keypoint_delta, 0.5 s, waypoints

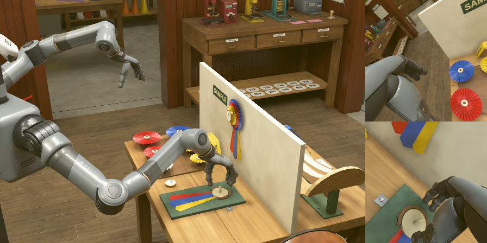R 120 932 1431, -1 100 -7, 93 4 38, 55, tips 17 12 123, 27 86 123, 6 80 125, -15 78 121. L -226 675 1809, 0 100 0, -67 0 -74, 96, tips 17 13 122, 29 -106 123, 6 -107 125, -18 -107 121. Base. Camera 990, -1 43 90, 100 2 0

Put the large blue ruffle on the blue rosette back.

R469444592461498484538501515t500475499i502520500m500527500r497529500 L500499500 B500500500
